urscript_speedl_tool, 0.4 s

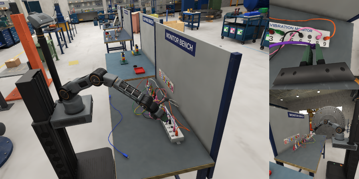R 139 719 857, 61 79 2, 40 -29 -87, 13. Base. Camera 853, -4 49 87, 100 8 0

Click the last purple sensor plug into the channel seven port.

speedl(in_tool([0.013, -0.024, 0.084, 0.10, 0.26, 0.64]), a=5)
rq_move(255)
set_base([0.000, 0.000, 0.000])
